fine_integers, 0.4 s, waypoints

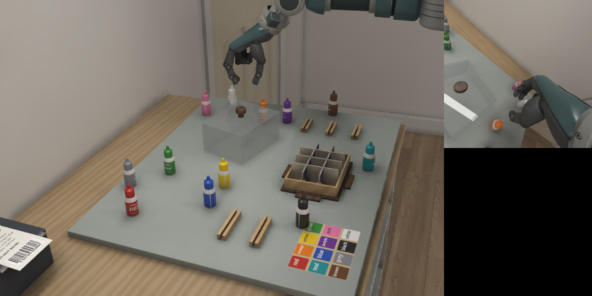R 659 -408 133, 1 2 -100, 100 10 1, 33, tips 15 23 124, 23 70 126, 6 71 125, -10 40 66, -21 39 60. Base. Camera 222 691 596, 37 -79 -48, -92 -40 -5
65947,-40761,13255,-21037,-23247,-254,3296,1497,2272,12426,2333,7028,12564,616,7109,12538,-998,4011,6643,-2109,3872,5958,0,0,0

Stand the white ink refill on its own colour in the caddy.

71950,-46665,10660,-23058,-21328,-115,3297,1505,2277,12425,2334,7021,12566,614,7116,12534,-988,4017,6692,-2074,3875,5958,4,-7,0
